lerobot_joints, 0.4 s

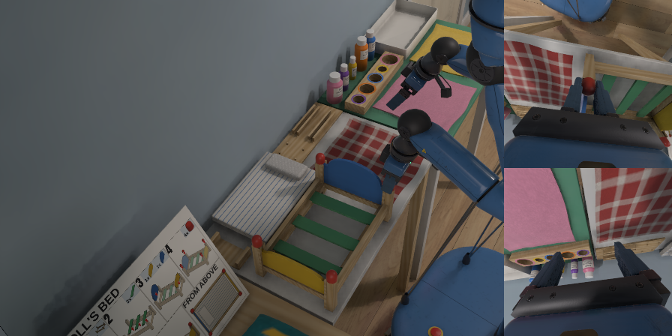R joints -18 -11 118 -4 -78 7, 459 -111 130, 49 9 -87, -18 98 0, 94. L joints -5 -32 140 -3 -98 14, 272 211 142, 18 4 -98, -17 99 1, 25. Torso joints 741. Base. Camera -254 1136 1312, 52 -46 -72, -72 -68 -9
{"right_j1.pos": -17.5, "right_j2.pos": -10.8, "right_j3.pos": 118.4, "right_j4.pos": -3.6, "right_j5.pos": -77.8, "right_j6.pos": 7.0, "right_grip.pos": 100, "left_j1.pos": -4.5, "left_j2.pos": -31.8, "left_j3.pos": 139.9, "left_j4.pos": -2.9, "left_j5.pos": -98.2, "left_j6.pos": 13.7, "left_grip.pos": 26, "t1.pos": 741.4, "forward.pos": 0.0, "left.pos": 0.0, "turn_left.pos": 0.0}

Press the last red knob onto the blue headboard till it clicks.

{"right_j1.pos": -17.5, "right_j2.pos": -10.8, "right_j3.pos": 118.5, "right_j4.pos": -3.5, "right_j5.pos": -77.9, "right_j6.pos": 7.0, "right_grip.pos": 100, "left_j1.pos": -4.4, "left_j2.pos": -31.5, "left_j3.pos": 140.1, "left_j4.pos": -2.7, "left_j5.pos": -99.0, "left_j6.pos": 13.6, "left_grip.pos": 40, "t1.pos": 741.2, "forward.pos": -0.1, "left.pos": -0.1, "turn_left.pos": 0.0}
